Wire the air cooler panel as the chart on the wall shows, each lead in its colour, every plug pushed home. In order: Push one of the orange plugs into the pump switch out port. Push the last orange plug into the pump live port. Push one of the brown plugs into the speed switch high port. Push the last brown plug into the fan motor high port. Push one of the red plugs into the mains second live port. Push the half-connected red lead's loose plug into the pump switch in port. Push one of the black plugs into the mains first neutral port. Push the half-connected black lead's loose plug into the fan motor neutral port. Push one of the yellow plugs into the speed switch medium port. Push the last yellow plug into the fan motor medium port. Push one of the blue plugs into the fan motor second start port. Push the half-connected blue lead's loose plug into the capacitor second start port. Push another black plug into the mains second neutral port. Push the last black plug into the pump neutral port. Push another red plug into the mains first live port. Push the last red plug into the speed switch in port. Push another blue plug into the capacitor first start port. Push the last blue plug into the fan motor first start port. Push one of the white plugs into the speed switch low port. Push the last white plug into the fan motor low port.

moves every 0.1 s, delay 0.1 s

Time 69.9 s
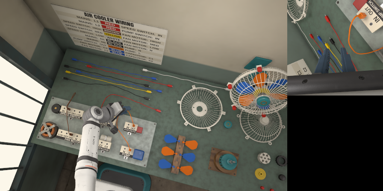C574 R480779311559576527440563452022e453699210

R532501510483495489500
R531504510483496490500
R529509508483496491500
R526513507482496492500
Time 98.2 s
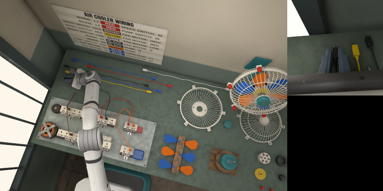C574 R381813364417553518521500598011e442742271

hold
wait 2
R500486501501499498500
R500471500503498496500
R500460498507496492500
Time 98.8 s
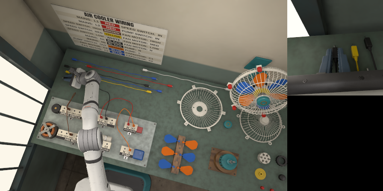C574 R381812364417553518521500598011e442742270

R501460494510495488500
R502461490511494486500
R504462484511493485500
R505464480511493484500
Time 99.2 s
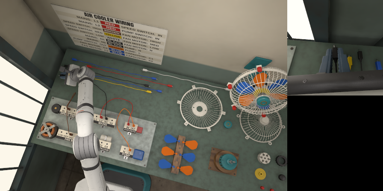C574 R382794361426564520512483598011e441732263

R506466477510493483500
R507471471508494483500
R509478465507494483500
R509487460506493482500
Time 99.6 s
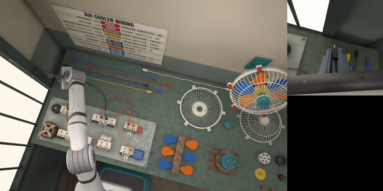C574 R385781351440576524497469595011e441720251

R511495458504492481500
R511500458503492482500
R511501458503492482500
R510500458504491483500
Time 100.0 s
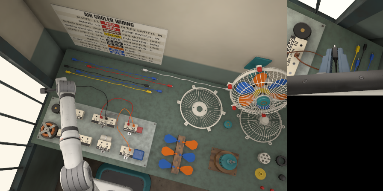C574 R389779335458587524479465591011e440709235

R510500458505490483500
R510500459505490483500
R510500460505490483500
R510500461505489484500
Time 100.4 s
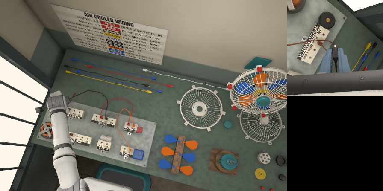C574 R394779318476593527458465584011e441703221

R510500461505488485500
R510500461506488485500
R509500461506488486500
R509500462506487486500
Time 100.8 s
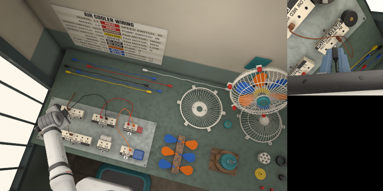C574 R398780304489594531440469574011e445698206

R509500463506487487500
R509500464507486487500
R509500465507486488500
R509501465507486489500
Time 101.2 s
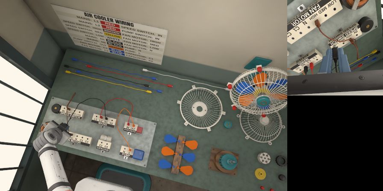C574 R402780287501591541420476556011e451696193

R509503467506486489500
R508511471505485488500
R506519477503485487500
R503527486501487486500
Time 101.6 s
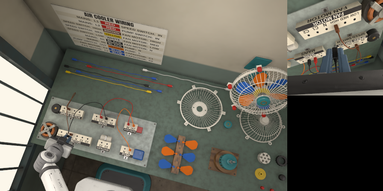C574 R406783275506587550408486536011e459696182

R502530494500489487500
R500531499500493491500
R500527500
R500516500
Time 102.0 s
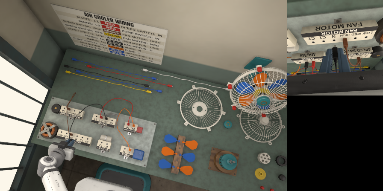C574 R407794272512585552403500523011e456696185

hold
hold
hold
R501506503
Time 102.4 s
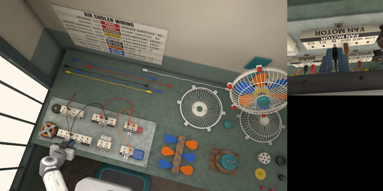C574 R407797272512585552403500523011e454696187

R503512505
R503512507
R503507508
R503503510
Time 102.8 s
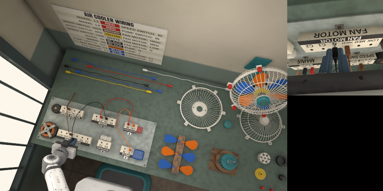C574 R408801274512585552403500523011e452696189

R503501512
R503501510
R502502506
R500505502
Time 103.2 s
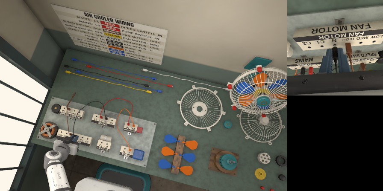C574 R409802278512585552403500523011e450696192

R500509500
R500512500
R500515501
R500513501
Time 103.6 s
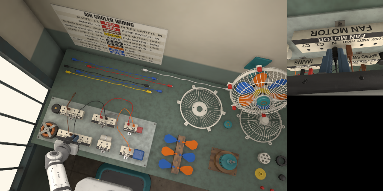C574 R409804278512584553403500523011e449696193

hold
hold
R500505500
R500501500
R500499500
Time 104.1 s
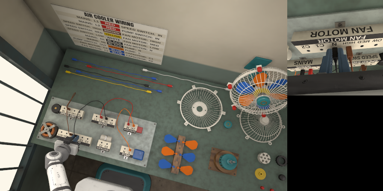C574 R409804278513584553403500523011e449696194

R500498500
hold
hold
R500498500500500500510
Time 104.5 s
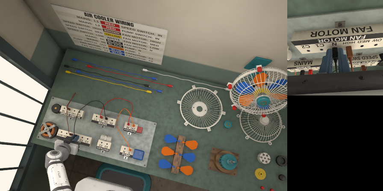C574 R409804278512585551403500523011e449696193

R500498500500500500507
hold
hold
R500498498500500500503
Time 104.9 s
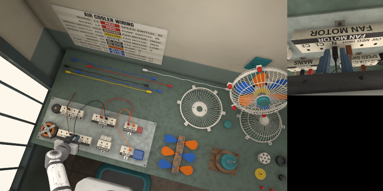C574 R409804278512585551403500523018e449696193

R498486492
R496472485
R496462485502495498500
R498461489503489495500
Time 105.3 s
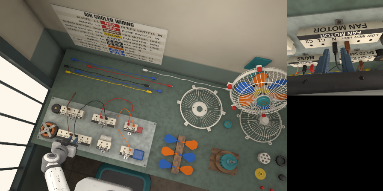C574 R408798275512585552403500523022e453696189

R499461494504485492500
R501462499504485490500
R512473511502489487500
R525486522498493483500
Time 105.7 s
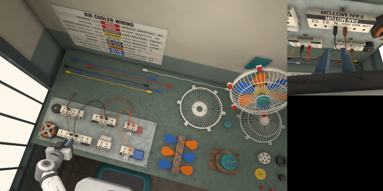C574 R408781273511580559401511504022e462696180

R531496528495496482500
R532499527494496482500
R532501526493496482500
R532501527492497482500
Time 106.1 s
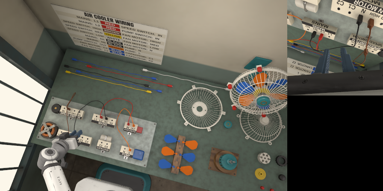C574 R420779283526579555406535495022e458696183

R532500527491497483500
R532500527490497483500
R532500527489496484500
R531501528488496485500
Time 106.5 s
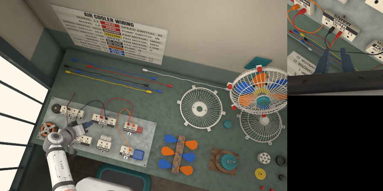C574 R433779295543578546418555485022e451696193

R532500527488496485500
R533500527487496486500
R533500528486496487500
R534500528486496488500
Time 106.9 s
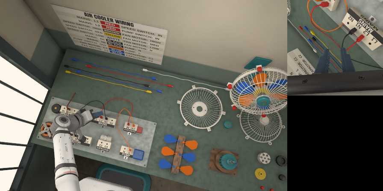C574 R444779305555575536430565471022e446698206

R534500528485495488500
R534500528485495488500
R535500530484496489500
R535500530484496490500
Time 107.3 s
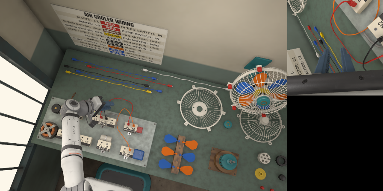C574 R459779318567571523445567451022e444702220

R536500531483495491500
R537500531483495492500
R538500532483495493500
R538502532483496493500
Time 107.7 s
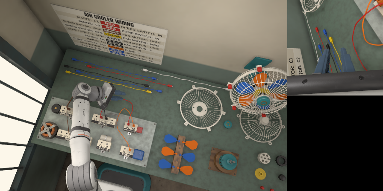C574 R474779331574567510456559432022e445709236

R535507529482496494500
R531515526482495495500
R525521520482495496500
R519525515482495497500
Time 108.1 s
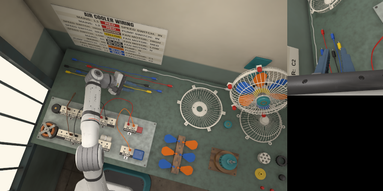C574 R487783343579562499465542417022e448720253

R514529512481495497500
R513530509481495498500
R512530506481495499500
R511529503482495499500
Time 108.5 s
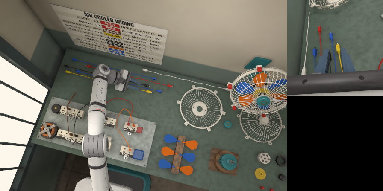C574 R493795347581557488472519406022e450733265

R509527501485496499500
R507524499489498500500
R504514499494499500500
hold
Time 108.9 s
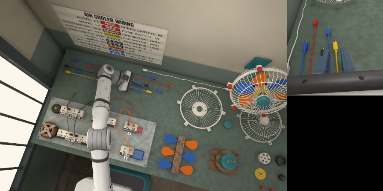C574 R496804348582554481476502403022e452742272

hold
R500499499500500500500
R502500499500500500496
R509503497
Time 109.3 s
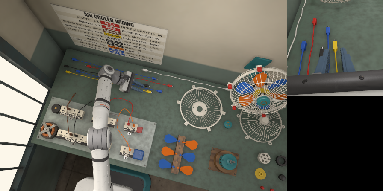C574 R497806348582553480477500403022e452743272

R517505495
R520508494
R518508495
R513509496
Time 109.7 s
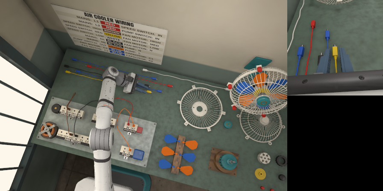C574 R503808346582553480477500403018e454742272

R508509498
R504509498
R501508499
R500505500
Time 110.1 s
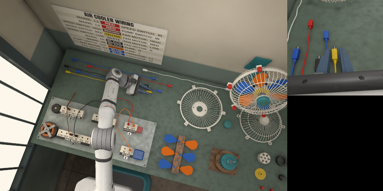C574 R506812345582553480477500403018e456743272

hold
R500501500
R500501500500500500482
hold
hold
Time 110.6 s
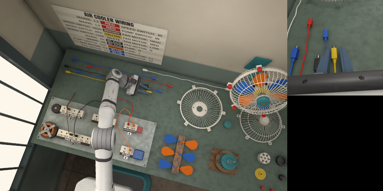C574 R506812345583553480477500403018e456743272

hold
hold
hold
R500486501501500500500
R500471501503501500500
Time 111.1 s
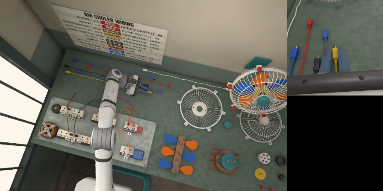C574 R506812345583553480476500403011e456743272

R499463499509502501500
R498467498515504501500
R494469498518505501500
R490470497519505501500
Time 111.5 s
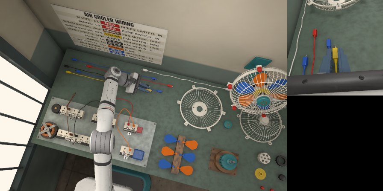C574 R506801345581556484474511404011e456736267

R487470495519505502500
R485470494519505502500
R482472494519505503500
R478474493518504503500
